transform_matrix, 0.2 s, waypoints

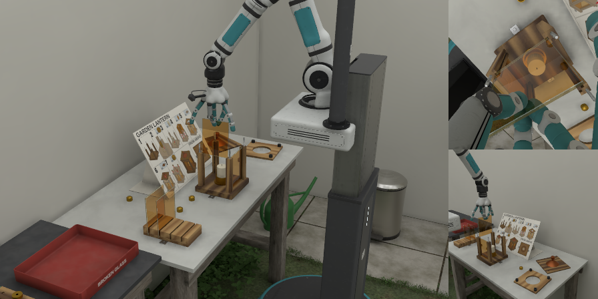R 442 90 311, 0 0 -100, 0 -100 0, 1, tips 0 -7 146, 89 -29 145, 6 8 148, -6 8 148, -89 -29 145. Base. Camera -481 1839 1073, 41 -82 -41, -89 -45 -1
matrix: 1.000 0.005 -0.003 0.442 0.005 -1.000 0.001 0.090 -0.003 -0.001 -1.000 0.311; gripper: 0.001; thumb: 0.000 -0.007 0.146; index: 0.089 -0.029 0.145; middle: 0.006 0.008 0.148; ring: -0.006 0.008 0.148; little: -0.089 -0.029 0.145
base: 0.000 0.000 0.000

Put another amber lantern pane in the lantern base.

matrix: 1.000 0.005 -0.002 0.441 0.005 -1.000 0.001 0.091 -0.002 -0.001 -1.000 0.309; gripper: 0.000; thumb: 0.000 0.008 0.136; middle: -0.005 -0.006 0.138; ring: 0.005 -0.006 0.137
